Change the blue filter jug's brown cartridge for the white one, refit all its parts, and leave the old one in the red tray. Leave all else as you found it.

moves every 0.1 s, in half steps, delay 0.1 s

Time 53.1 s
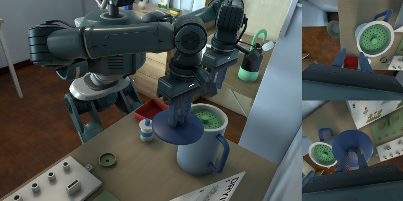C536 R522596356500600500421500439026e450555369 L557600400500600501424500435040e575553472

R418500416499504502500 L466504425
R418500416499504502500 L480504450
R418500419500504500500 L492502477
R423502422500504500500 L496500492
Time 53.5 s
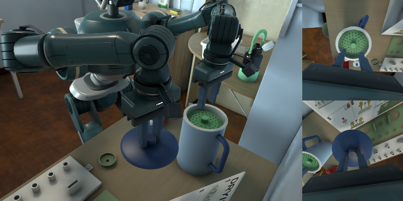C536 R505596339500600500419500441026e437558366 L549601384500600501424500435040e563556457

R440502440
R462500461
R482500481
hold
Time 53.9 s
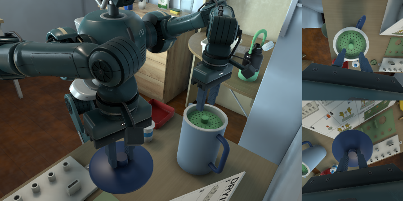C536 R492596326500600501418501442026e431560364 L549601383500600500424500435040e562556456

hold
hold
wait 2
L507512500
L512528501
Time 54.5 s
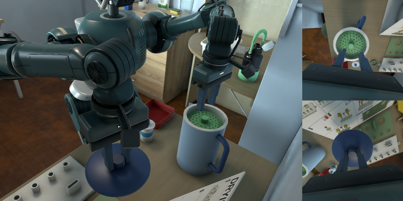C536 R492596325500600501418500442026e430561364 L549601383500600500424500435040e562556456

L509548502
L504556501
L502548501
L502534501
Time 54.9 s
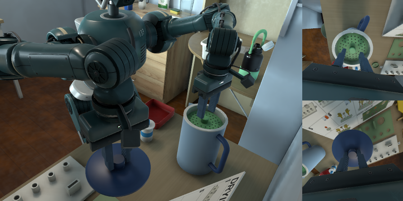C536 R492596325500600501418500442026e430561364 L550609383500600500424500435040e565560456

L500518500
hold
hold
L500500500500500500460
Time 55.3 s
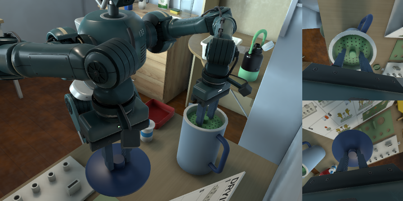C536 R492596325500600501418500442026e430561364 L551614383500600500424500435040e567562456

Le497492500
hold
hold
hold
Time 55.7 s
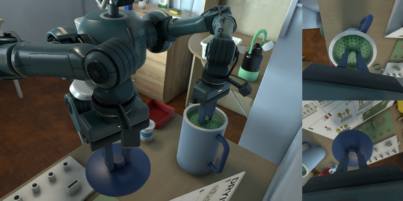C536 R492596325500600501418500442026e430560364 L551614383500600500424500435022e566561456

hold
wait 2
L500484500
L500466500
L498442499
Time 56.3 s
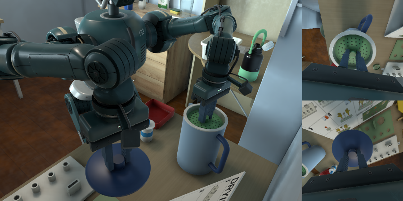C536 R492596325500600501418500442026e430560364 L551612383500600500424500435021e566560456

L498428499
L496414499
L491408498e461464496
L475404496
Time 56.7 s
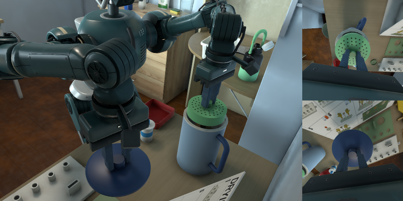C536 R492596325500600501418500442026e430560364 L550597383499600500424500435021e562556456

L454406491
L429428484500500497500
L410462480
L404508478
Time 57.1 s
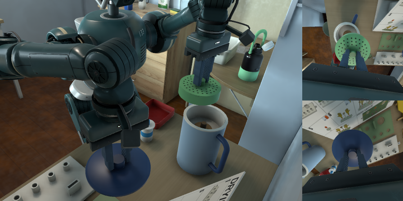C536 R492596326500600500418500442026e430560364 L539580381500600500424500435021e550549452

L410548480e469510482
L425578484e491516486
L440592487e505524486
L454600491e514532485
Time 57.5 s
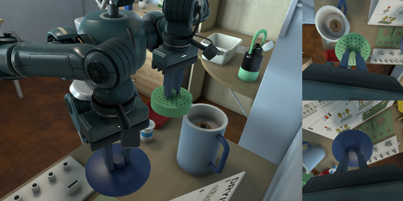C536 R492596325500600500418500442026e430560364 L522590377501600500424501435021e542551447

L463606492e514536485
L472608494e514538485
L478610496e512540484
L484610495e509544484
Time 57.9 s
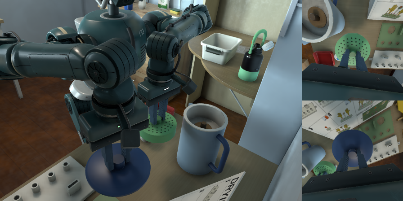C536 R492596325500600501418500442026e430560364 L514612375501600500424501435021e544558444

L488610496e508548483
L491610498e506548485
R500498500 L494608501e505548486
L497592500e504546488
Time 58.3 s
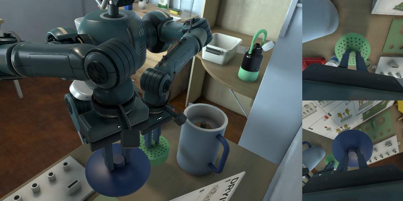C536 R492596325500600501418500442026e430560364 L512636375501600500424501435021e545568440

L498572499e502536491
L498548499e499524494
L500530500e500514497
L500512500
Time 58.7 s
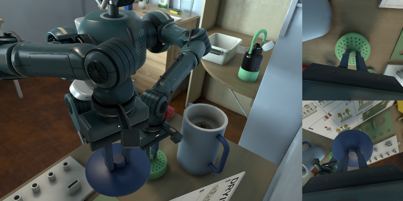C536 R492596325500600501418500442026e430560364 L511650374501600500424500435021e546576438

L502504501
hold
hold
L502504501500500500522
hold
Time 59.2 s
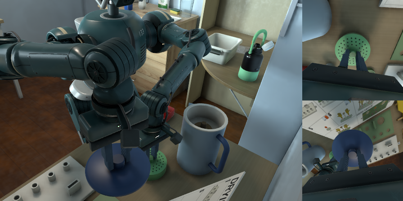C536 R492596325500600500418500442026e430560364 L511650374501600500424500435021e546576438

hold
hold
hold
hold
L500492500
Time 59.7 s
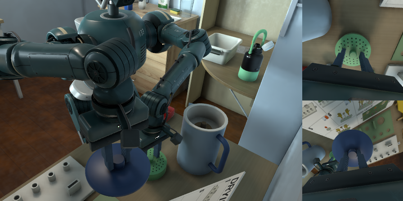C536 R492596325500600501418500442026e430560364 L511651375501600500424500435043e546576438

L500476500
L500450500
L503422500
L504402501e498450513
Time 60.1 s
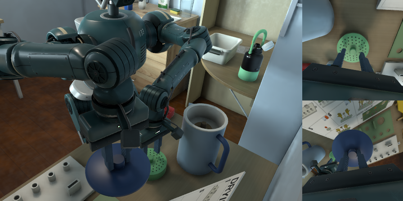C536 R492596325500600501418500442026e430560364 L511643374501600499424500435043e546574439

L510392503e498444519
L519392504e502448521
L531394506e504456521
L546402509e512460524
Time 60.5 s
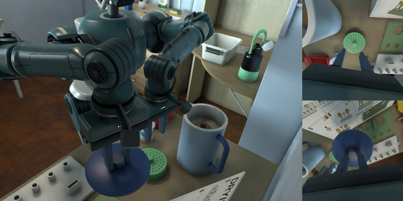C536 R492596325500600501418500442026e430560364 L515621375501600499424500435043e546564442

L559412514e522466527
L578428516e534472531
L591448518e543482532
L602470521e549492534
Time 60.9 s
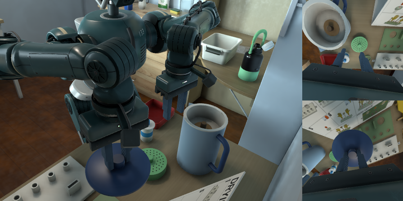C536 R492596325500600500418500442026e430560364 L528604378500600499424500435043e551556448

L603488522e549498534
L587498520
L562502514
L534504508
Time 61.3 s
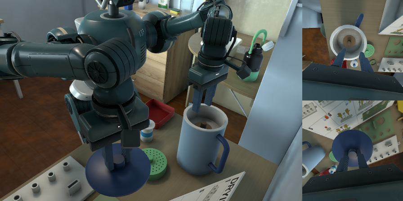C536 R492596325500600501418500442026e430561364 L548602382500600499424500435043e561555455

L516502502
hold
hold
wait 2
L500520500
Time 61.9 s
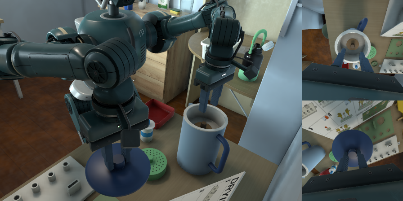C536 R492596325500600501418500442026e430560364 L551602383501600500424500435043e563556457

L500544500
L502568501
L500576500
L500566500e512522497
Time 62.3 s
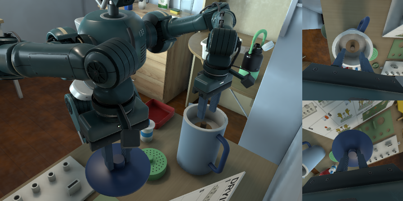C536 R492596325500600501418500442026e430560364 L551610383501600500424500435043e565559456

L500546500
L500522500
hold
hold
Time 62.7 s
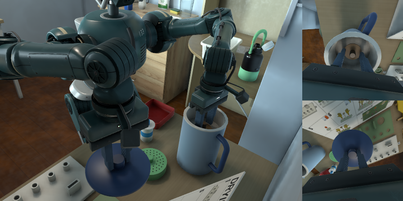C536 R492596325500600500418500442026e430560364 L551620383501600500424500435043e567563456

L500500500500500500460
L500500500500500500460
L500500500500500500464
hold
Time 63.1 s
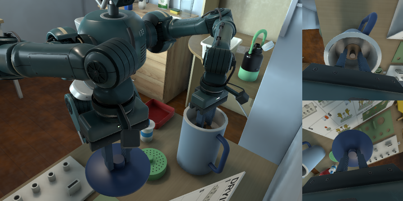C536 R492596325500600501418500442026e430560364 L551621383501600500424500435027e567563456

hold
hold
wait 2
L500482500
L500460500
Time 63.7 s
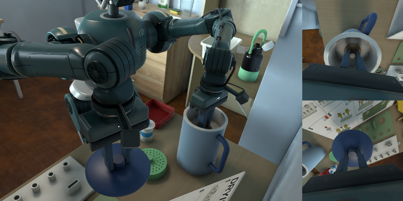C536 R492596325500600501418500442026e430560364 L551620383501600500424500435017e568563456

L498432499
L497412500
L498400503e472458501
L497394508e469454504
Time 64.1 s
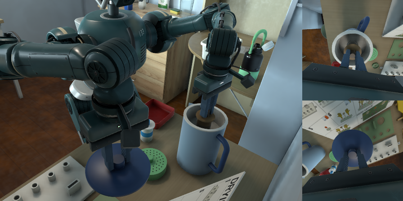C536 R492596325500600501418500442026e430560364 L551606383501600500424500435017e565559456

L486396522e475454514
L475404544e488452529
L460432570e512454551
L448464589502500501500e529462564
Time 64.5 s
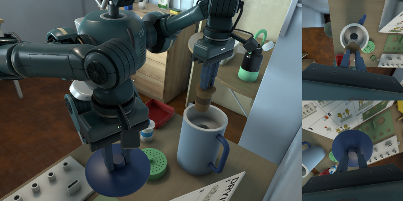C536 R492596325500600501418500442026e430561364 L547585389501600499424500435017e560549460

L445504596e540476567
L445534596e540488563
L448558593
L451570586
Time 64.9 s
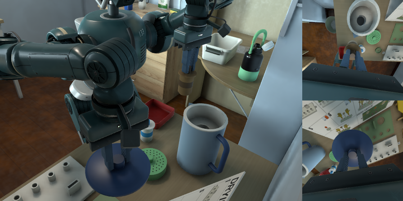C536 R492596325500600501418500442026e430560364 L536587409501600499424500435017e568543473

L454578581
L456584575
L459590572e518510516
L461592568e513510510
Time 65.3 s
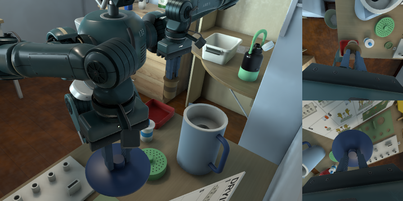C536 R492596325500600501418500442026e430561364 L526603424501600499424500435017e574545481

L464592565502500501500e510512500
L467588560e506514492
L476568545502500501500
L484544528
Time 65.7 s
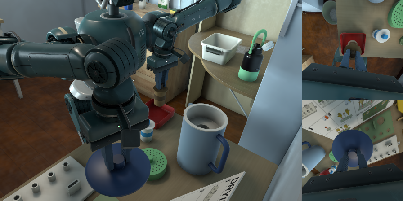C536 R492596325500600501418500442026e430560364 L518622437500600500424500435017e576547481

L492520514
L496508505
hold
L500500500
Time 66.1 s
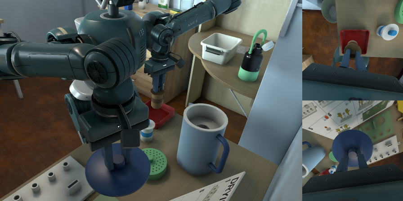C536 R492596325500600501418500442026e430560364 L517626440500600500424500435017e576548480

hold
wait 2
L500514500
L500532500
L500550500
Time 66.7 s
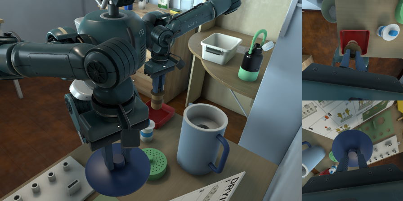C536 R492596325500600500418500442026e430560364 L517628440500600500424500435017e576549479

L500554500500500500500
L500544500
L502528501
L499514502
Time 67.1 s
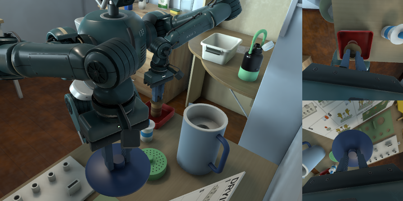C536 R492596325500600501418500442026e430560364 L517637440500600500424500435017e576553475

hold
hold
hold
L502510501502500501523
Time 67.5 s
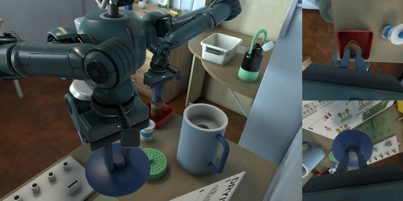C536 R492596326500600500418500442026e430560364 L517637440500600499424500435017e576553474

hold
hold
hold
hold
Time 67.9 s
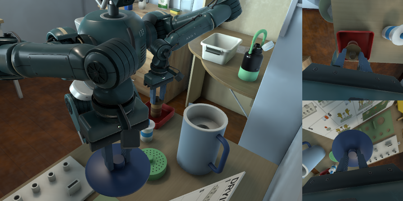C536 R492596325500600501418500442026e430561364 L517639440500600500424500435040e577554474

hold
L500498500
L500488500
L500476497
L497464490e493480510
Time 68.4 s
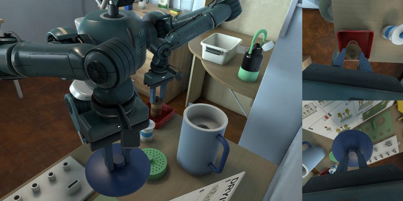C536 R492596325500600501418500442026e430560364 L517637440500600500424500435040e577554474

L493458480
L488464453
L482474427
L478482409
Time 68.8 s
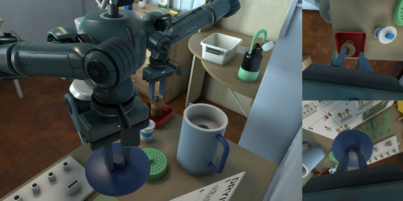C536 R492596326500600500418500442026e430560364 L515629433500600500424500435040e575550474

L475488404
L474492408e453508442
L478496416
L485498436498500499500
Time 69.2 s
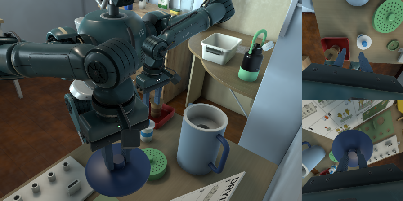C536 R492596325500600500418500442026e430560364 L510627414500600501424500435040e566552462

L490500460
L494498481
L499498492
L500500497
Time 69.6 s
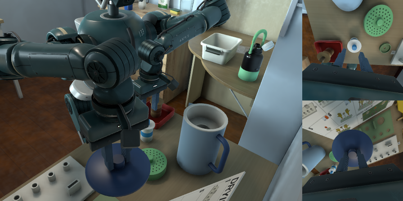C536 R492596325500600501418500442026e430560364 L508627407500600501424501435040e561554456

hold
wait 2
L498512496
L496524492
L496540492
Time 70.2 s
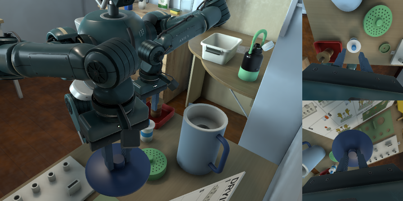C536 R492596325500600500418500442026e430560364 L508627406500600500424500435040e561554456

L498548496
L498544499
L500532500
L500516500
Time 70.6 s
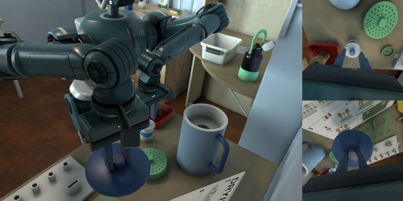C536 R492596325500600501418500442026e430560364 L507636405500600501424500435040e560559453

hold
L500500500
L500500500500500500460
hold
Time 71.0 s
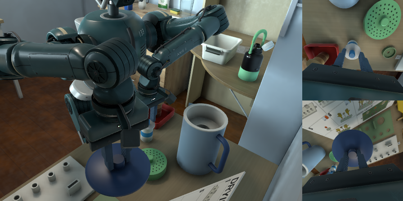C536 R492596325500600501418500442026e430560364 L508638405500600500424500435040e560560452

hold
hold
hold
hold
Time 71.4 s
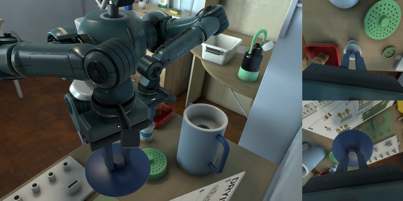C536 R492596325500600501418500442026e430560364 L508638405500600500424500435017e560560452

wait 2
L500486500e496488505
L500466500e497480510
L502436497e500470517
L509412494e502466524
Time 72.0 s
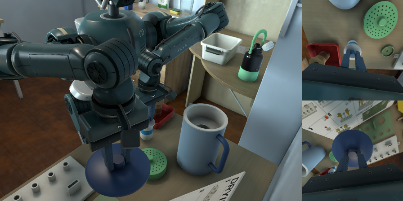C536 R492596325500600501418500442026e430561364 L507635405500600500424500435017e560558453

L514398491e502464527
L520396490e501466526
L525396486e499468524
L533400482e497472520
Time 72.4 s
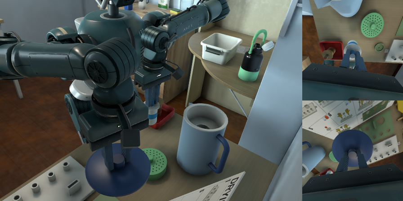C536 R492596325500600501418500442026e430560364 L511613403500600500424500435017e560551458

L542404477e495478516
L549408472e493482512
L561420466498500499500e494488505
L572432461e493494500
